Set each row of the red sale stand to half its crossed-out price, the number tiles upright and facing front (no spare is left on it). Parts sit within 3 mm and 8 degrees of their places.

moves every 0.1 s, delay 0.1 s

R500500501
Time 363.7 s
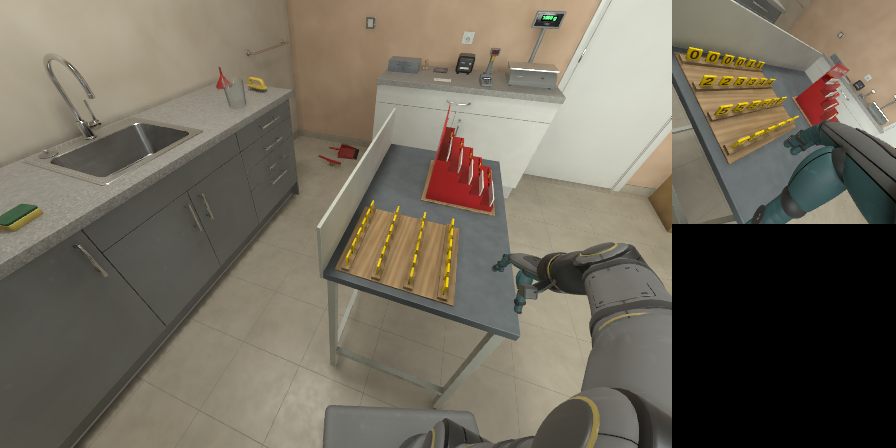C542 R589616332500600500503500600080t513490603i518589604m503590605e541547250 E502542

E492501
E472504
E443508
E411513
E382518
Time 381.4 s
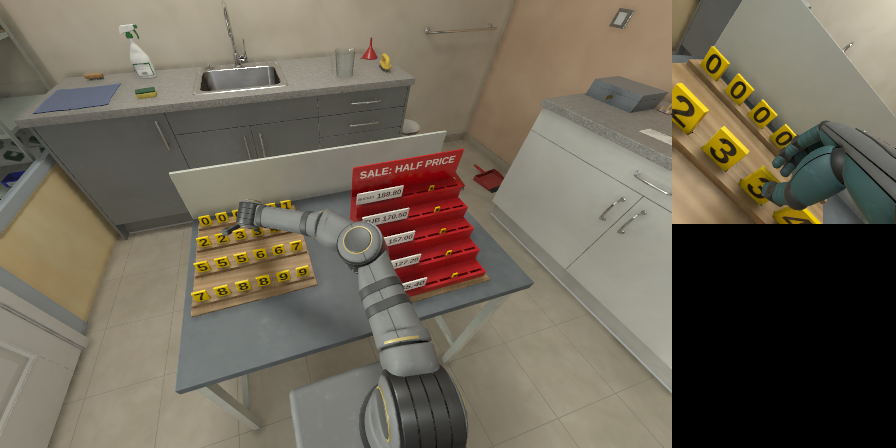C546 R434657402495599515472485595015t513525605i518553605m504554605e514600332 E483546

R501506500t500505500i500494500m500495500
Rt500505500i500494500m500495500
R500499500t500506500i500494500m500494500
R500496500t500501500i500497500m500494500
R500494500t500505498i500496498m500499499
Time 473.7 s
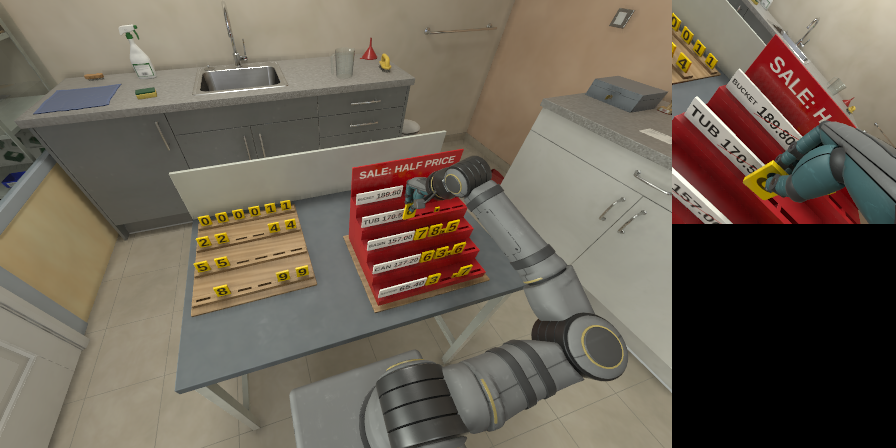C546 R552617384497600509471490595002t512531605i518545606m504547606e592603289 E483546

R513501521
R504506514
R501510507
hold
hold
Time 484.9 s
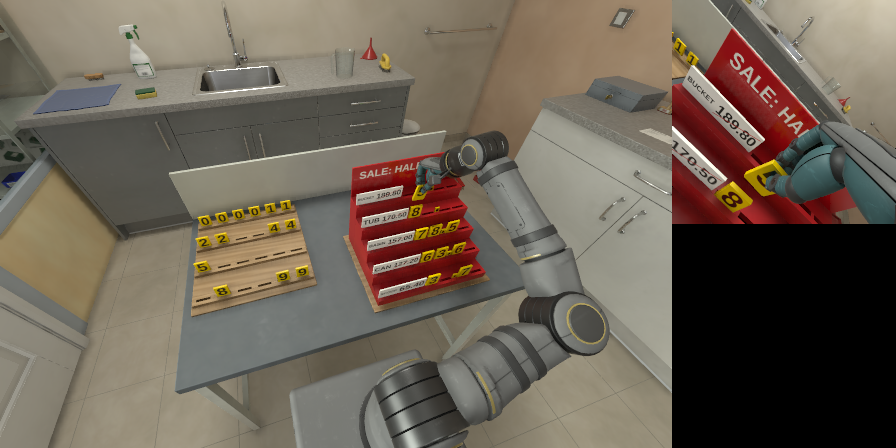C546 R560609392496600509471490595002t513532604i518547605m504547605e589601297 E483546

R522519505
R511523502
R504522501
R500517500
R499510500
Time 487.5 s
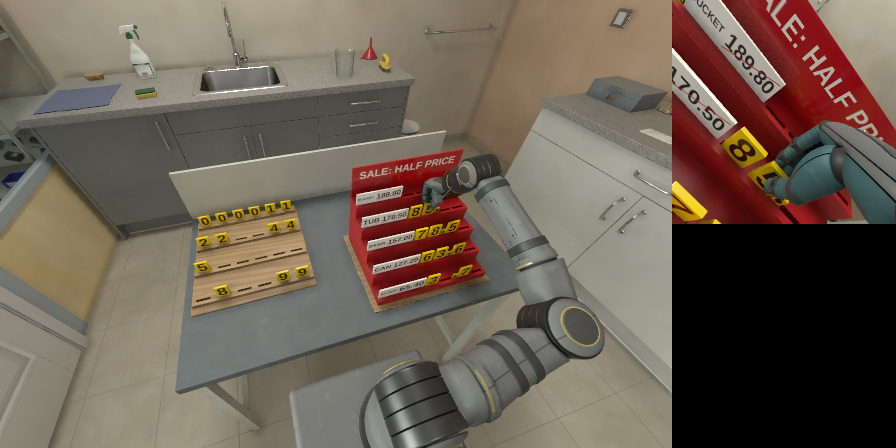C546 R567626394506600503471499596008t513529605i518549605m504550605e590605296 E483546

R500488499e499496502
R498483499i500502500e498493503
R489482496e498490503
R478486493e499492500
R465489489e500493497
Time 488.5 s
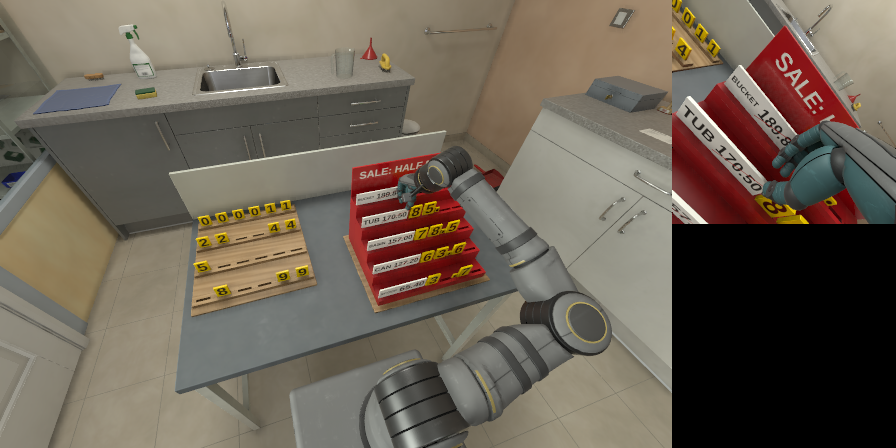C546 R544618386506600505471497596016t513525605i518554605m504554605e589600296 E483546

R434506481502500502500e491491514
R434507482502499502500e489492518
R433509483502499502500e485489522
R433511485503500502500e482489525
R434513487503500502500e477489529
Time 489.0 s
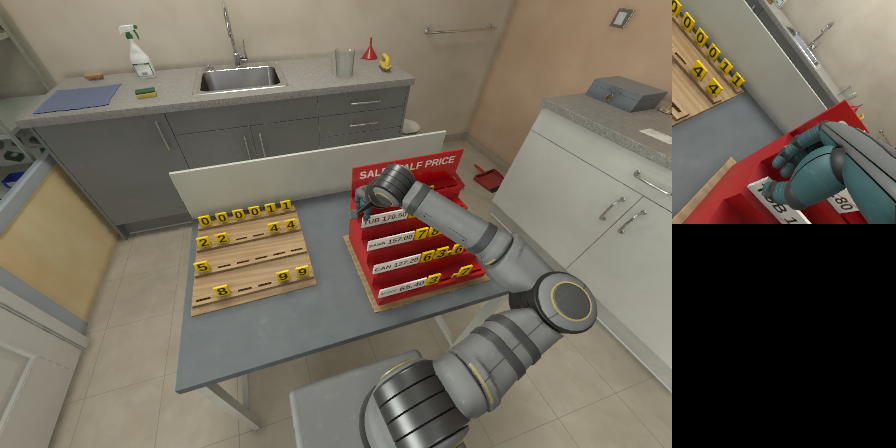C546 R515621378504600509471493595016t513525605i518554605m504554605e585596302 E483546

R434514488503500503500e473490531
R434516490503500503500e468491533
R434517490504499503500e462492534
R434518492504499503500e458494534
R434518492e453496533
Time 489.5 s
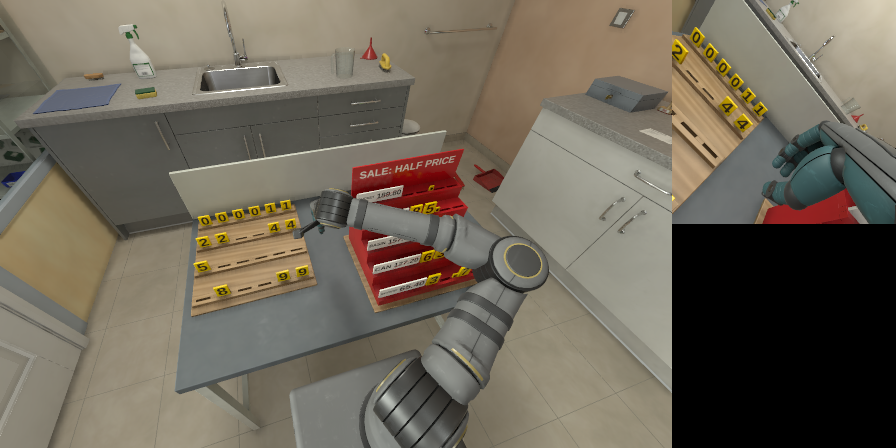C546 R486628373500599513471487595016t513525605i518554605m504554605e573591316 E483546

R434519493503500503500e448498531
R434519493504500503500e445501528
R434519493504500503500e443504524
R435519494504500502500e440507520
R435520494503500502500e439511516
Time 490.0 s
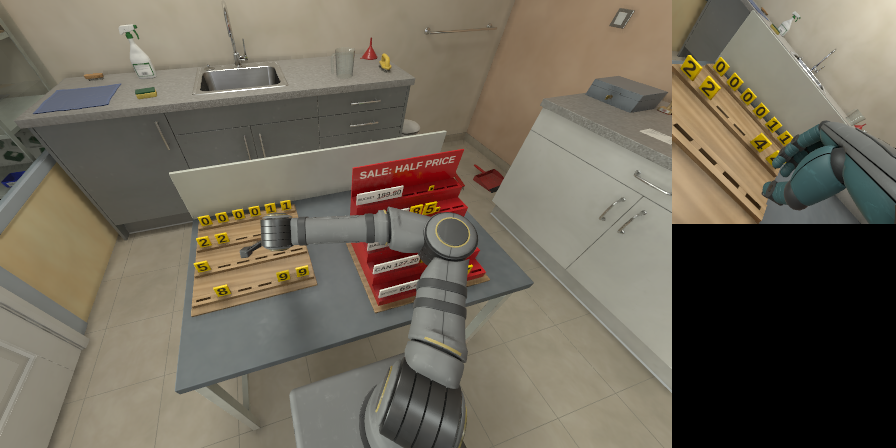C546 R457636370497598518472482594016t513525605i518554605m504554605e550591329 E483546

R434520494503499502500e438513511
R435520494503499502500e437513505
R435520495503499502500e437514499
R437520495502500502500e438516494
R439519496502500502500e439518489
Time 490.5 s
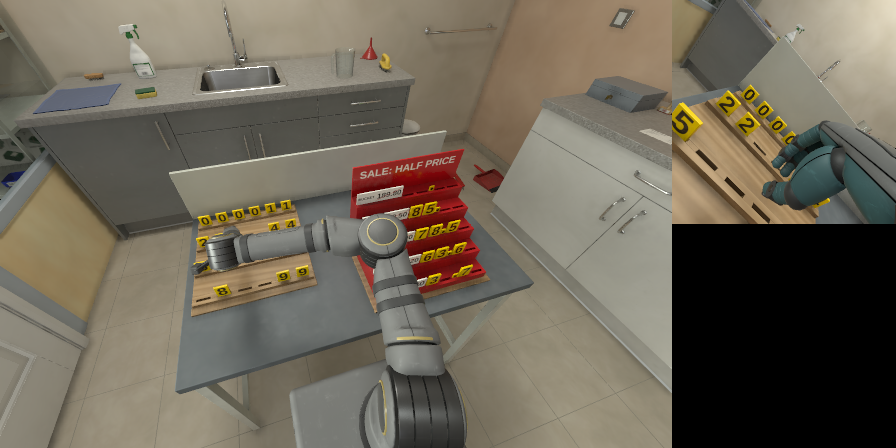C546 R429645367494597522471477593016t513525605i518554605m504554605e522596333 E483546

R443518496502500502500e443519485
R448516496e449519482
R457514497e456516481
R466511498e466514482
R480507499
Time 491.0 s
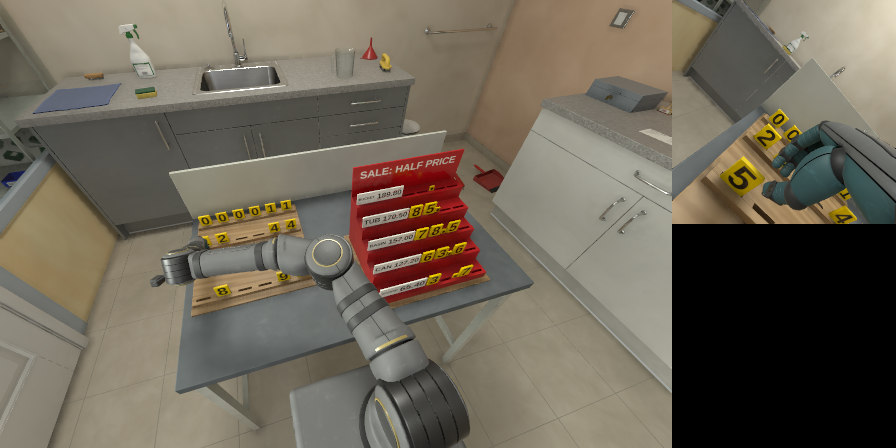C546 R405652365493597524472475593016t513525605i518554605m504554605e498603327 E483546

R491502500
hold
hold
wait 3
R502499501
hold
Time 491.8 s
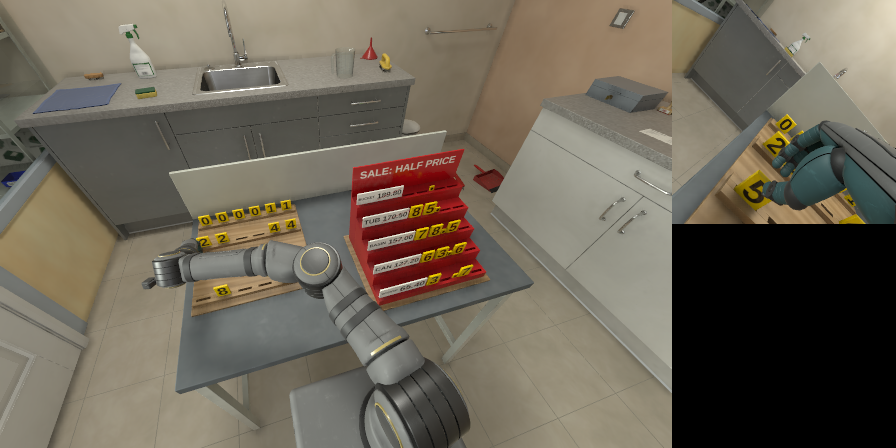C546 R401654365493597524472475593016t513525605i518554605m504554605e493606324 E483546

hold
R501499500
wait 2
R501509500501500500500t500506500i500495500m500495500
R501517499
R501518499t500506500i500495500m500495500
R501512500t500506500i500495500m500495500
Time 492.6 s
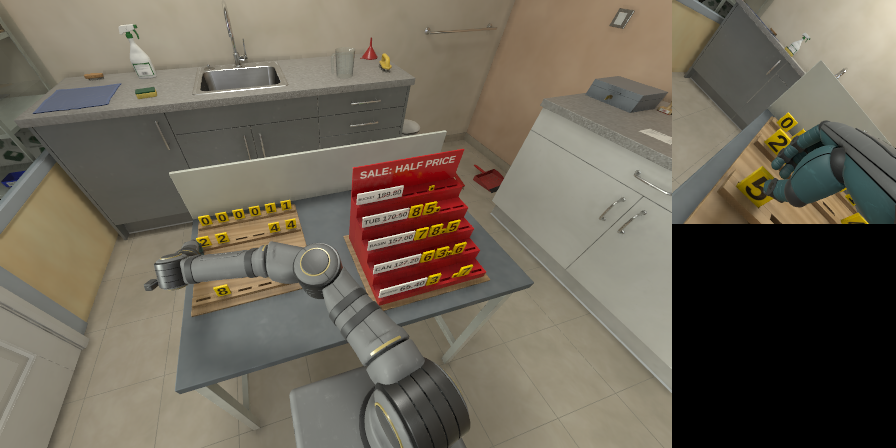C546 R402656365493597525472474592009t513529605i518551605m504550605e493606324 E483546

Rt500505500i500495500m500495500
R501501500t500500499m499500500
R501497500t500505498i500497499m500499499
R501495500t500507497
R501489501m500497499
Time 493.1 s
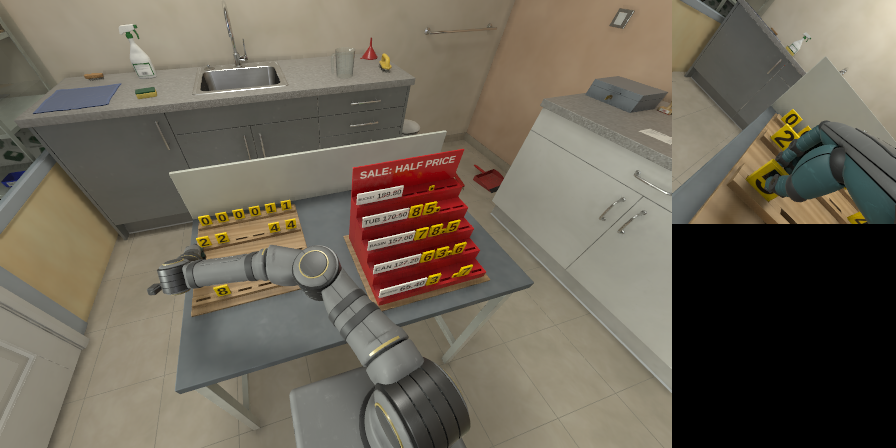C546 R402659365493597525472474592004t513531605i518547606m503548606e493608324 E483546

R503483501t501507498i499497498
R511478502t501506499
R523476503e525486513
R536475505e538484518
R546474507e548484520
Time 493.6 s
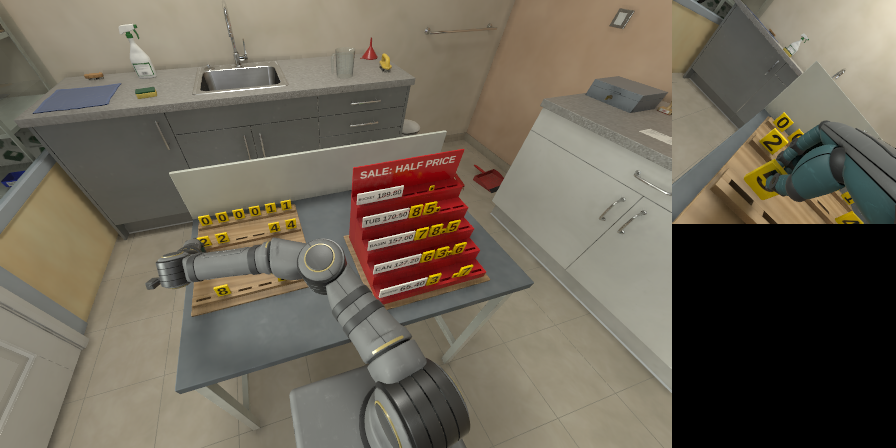C546 R405652365493596525472474592002t513532605i517548605m503547605e497603326 E483546

R554473508499500500500
R559473508
R563473509
R565474509e563481503
R566475509499500499500e564485498
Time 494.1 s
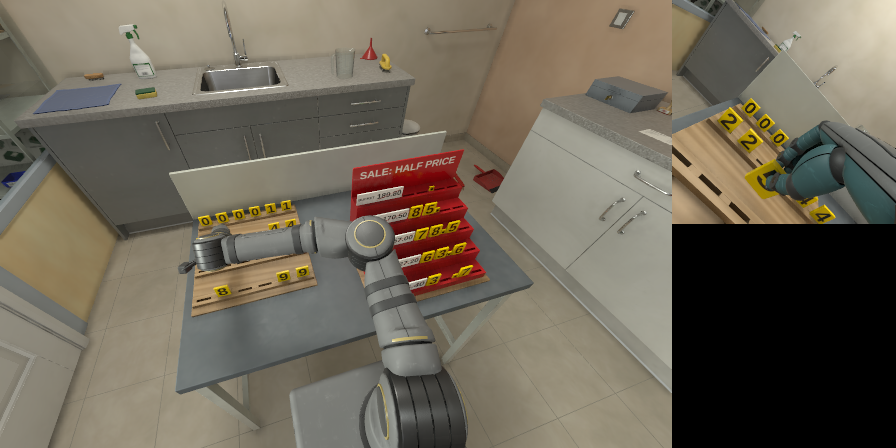C546 R427641369492597525472474592002t513532605i517548605m503547605e519595333 E483546

R566476509498500499500e564489493
R566476510e563490488
R566477510e561492483
R566477510498500499500t499506498i500496499e560494478
R566478510e557498474
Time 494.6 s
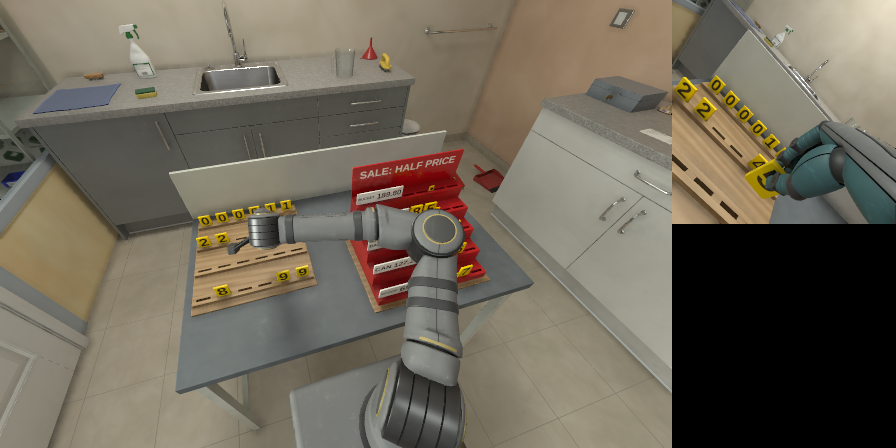C546 R455631373493597523472475593002t513532605i517548605m503547605e547590330 E483546

R566478510e554501471
R566479510498501499500e550504469
R566480510e546506467
R565481511e541508466
R566481512498500500500e537510465
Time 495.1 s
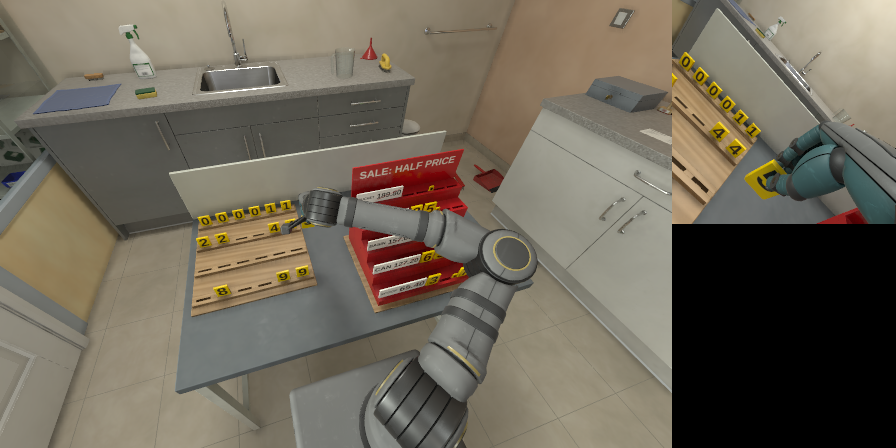C546 R484621377494598521472478593002t512532605i517547605m503547605e571590317 E483546

R566482512e532512466
R567483513498500499500e528514468
R566485513e523514471
R567487514e518514475
R567489515499500499500e515512477
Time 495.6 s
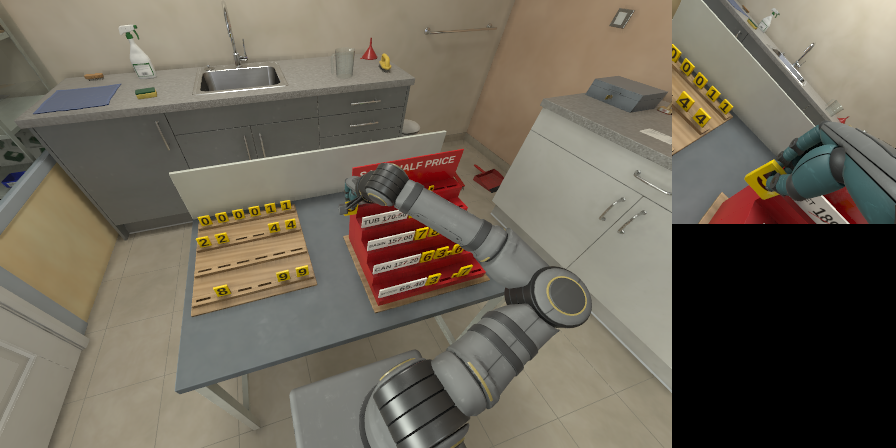C546 R513614382494598519471480594002t512532605i517547605m503547605e585596303 E483546

R567491515498500499500e511513483
R567493516
R567495516
R567496516499501499500
R567498516e502507498
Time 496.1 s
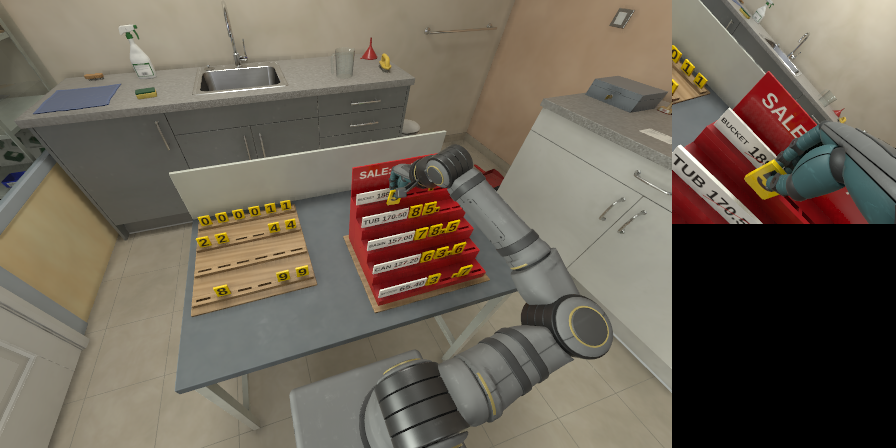C546 R542610389495598517471482594002t512532605i517547605m503547605e590601295 E483546

R567500516e501508501
R566504517499500500500e499508504
R565506516e497505509
R561510515
R556513514
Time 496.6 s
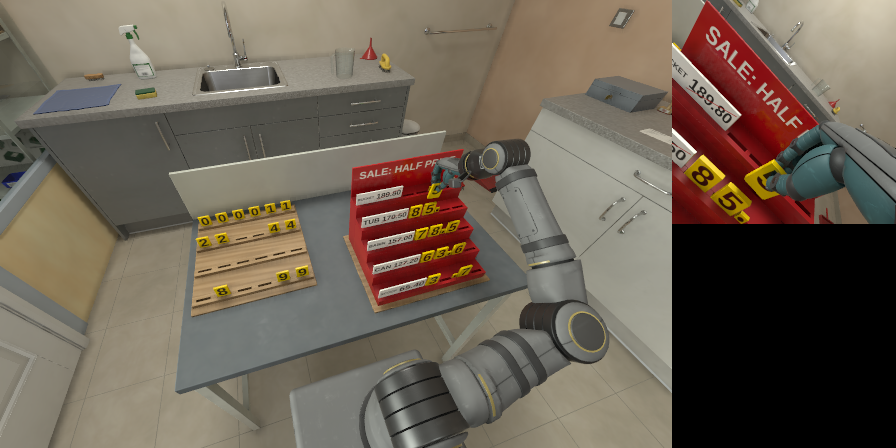C546 R572610396494599515472484594002t512532605i517547605m503547605e590604296 E483546

R547515512
R538516510
R523516506
R511514503
R502509501500500499500
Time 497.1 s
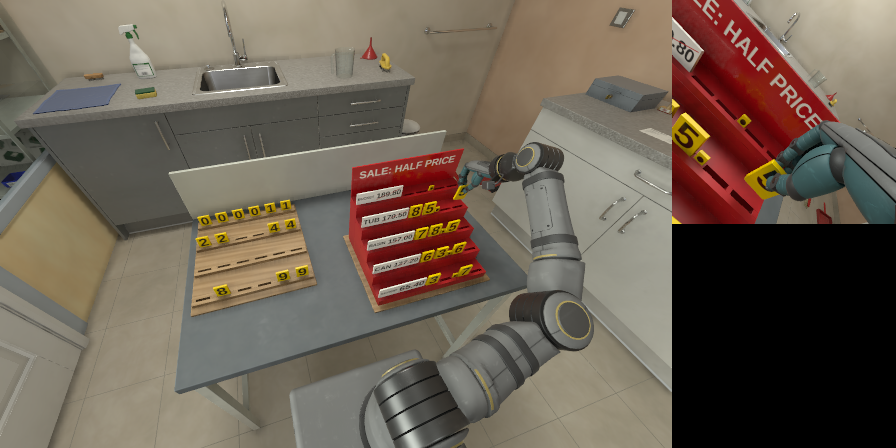C546 R591617401494599515471484594002t512532605i517547605m503547605e588605300 E483546

hold
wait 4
R499500500
hold
R499501500
hold
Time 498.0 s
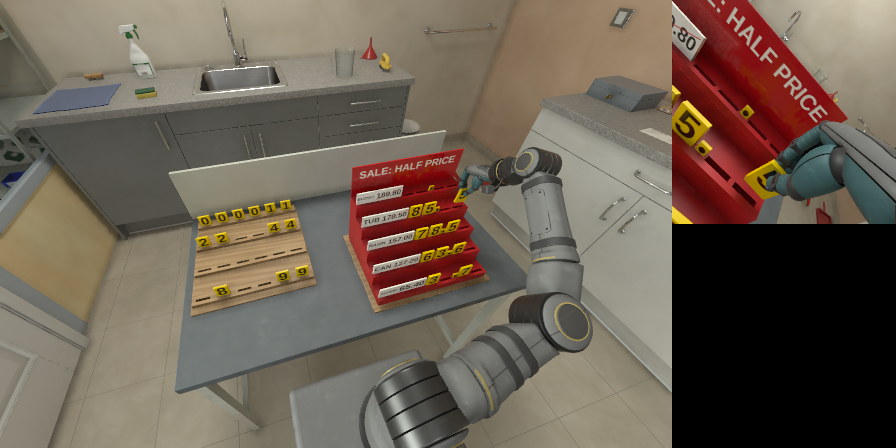C546 R592619401495599515471484594002t512532605i517547605m503547605e588606299 E483546

hold
hold
R498504501495498497500
R498508502491497495500
R497510502492497495500e493496513
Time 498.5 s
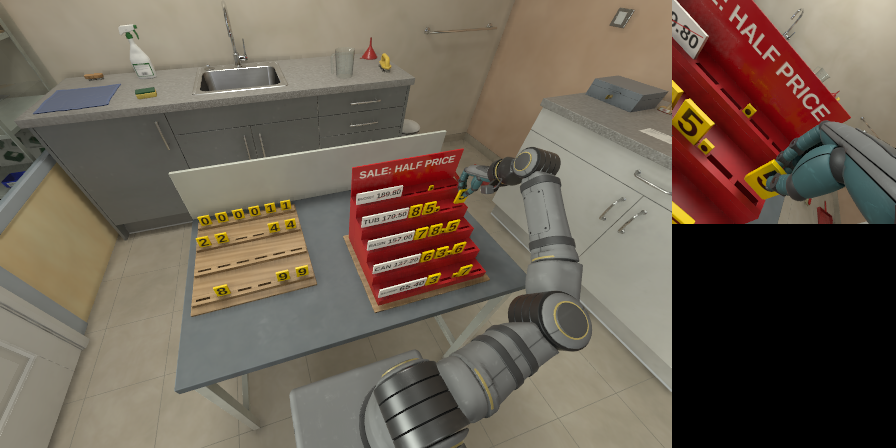C546 R592620401497599512470487595002t512532605i517547605m503547605e588606300 E483546

R499510501i500497500e497503506
R499511500
R500510500
R500508500
R500504500
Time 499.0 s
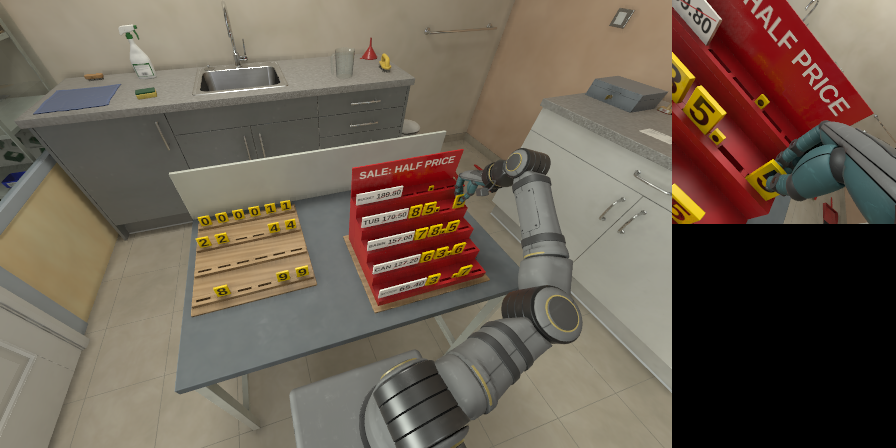C546 R591625401500600507468493594002t512532605i518547606m503547606e587607302 E483546

hold
hold
R499500500t500505499i500498499
Rt500502500i500499500m500499500
Rt500499500i500501500m500501500
Ri500501500m500502500
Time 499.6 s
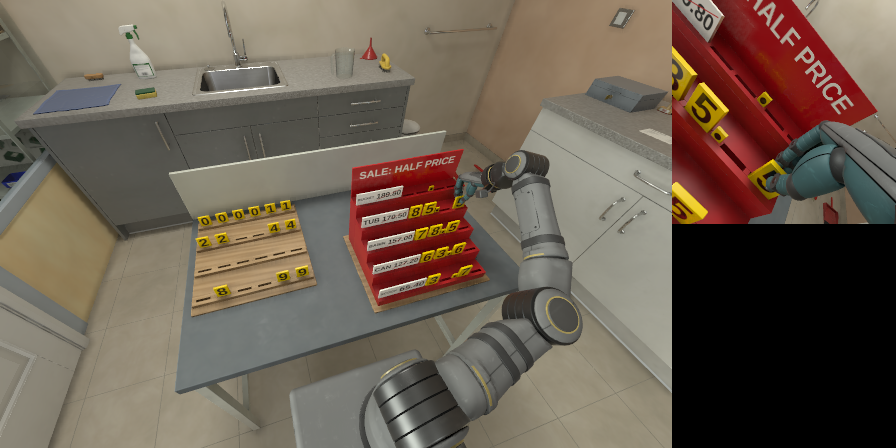C546 R591626401500600507468493594003t512532605i518548606m503547606e587607302 E483546

R500499500t500498500i500502500m500502500
R500498500t500498500i500503500m500503500
R500496499t500494500i500506500m500505500
R500493499t500494499
R500487499i500503499
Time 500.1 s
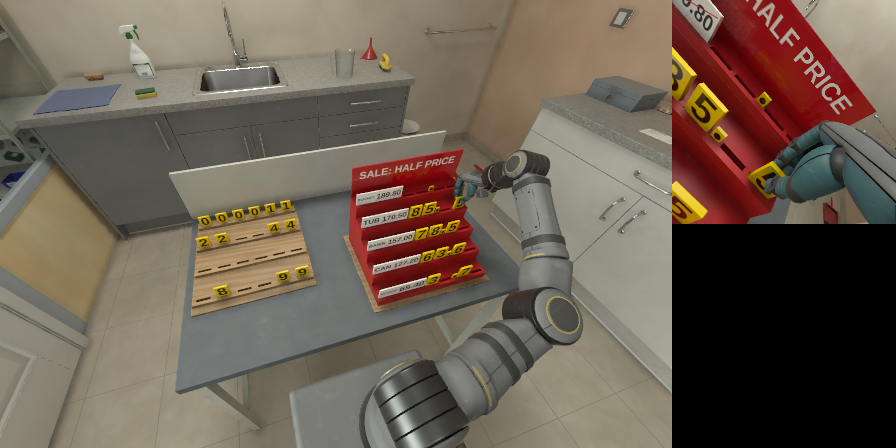C546 R591626401500600507468493594010t512529605i518551606m503551606e587607302 E483546

R498483499t500498499
R489482497
R480483495
R468487491e505498491
R459489489e506499488
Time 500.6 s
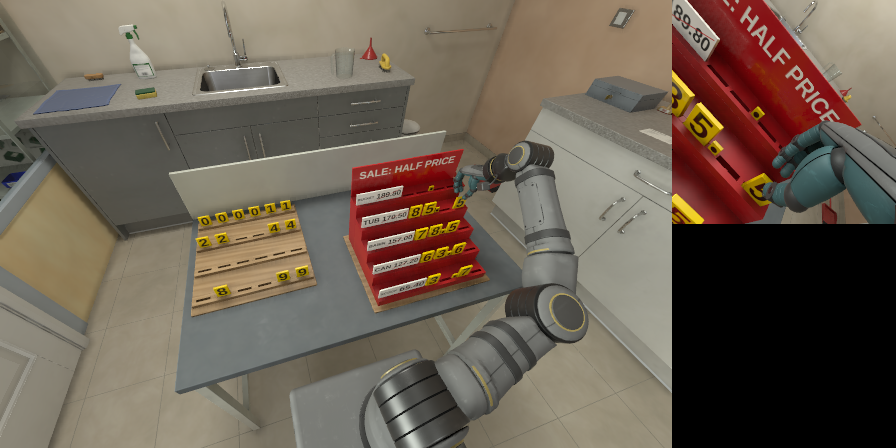C546 R589619400500600507468493594017t512524604i518554605m503554606e587604301 E483546

R450492486e506501489
R444494484e505499490
R440496483e504499491
R437498482e503496492
R435500481500501501500e501496497
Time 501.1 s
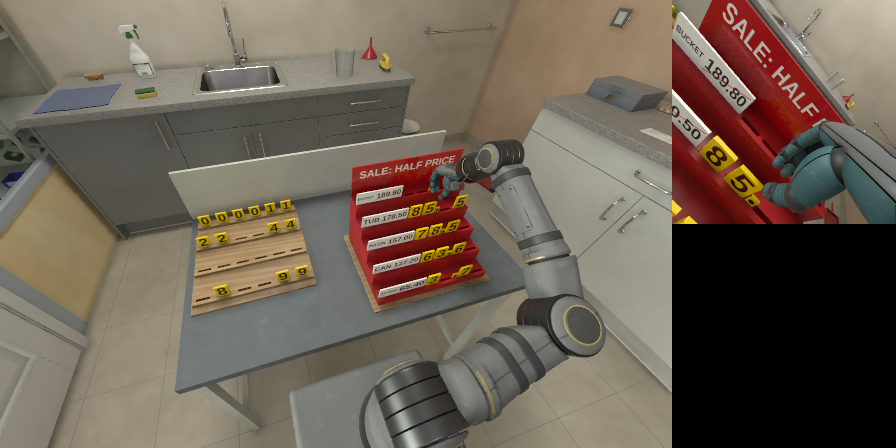C546 R568615394501600507468493595017t512524604i518554605m503554606e589603296 E483546

R434502481e500496499
R433503480500500502500e498494503
R433505480501500502500e496492506
R434508480502500502500e495493508
R435511480502500502500e493492511
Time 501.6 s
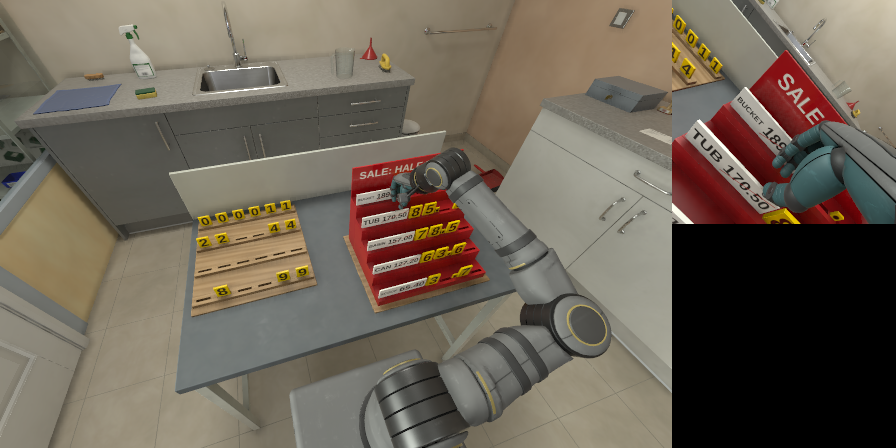C546 R539616385499600508469492595017t512524604i518554605m503554606e589601296 E483546

R436514480503500502500e492494514
R436518480503500502500e490493517
R438522479504501502500e487493520
R440526479504501502500e485495523
R441529479504500502500
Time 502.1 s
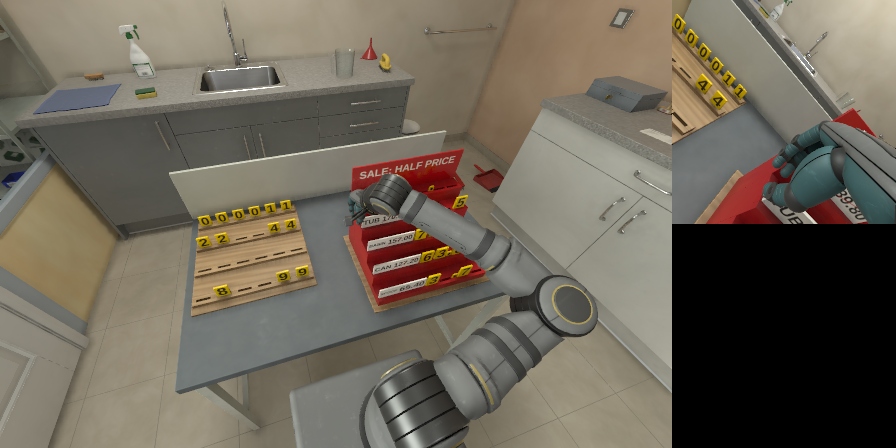C546 R511623376497599512470487595017t512524604i518554605m503554606e585597303 E483546

R442532479504500502500
R444534478504500502500
R446534478505500503500e467503534
R448534479505500503500e464507535
R450534480504500502500e460508535
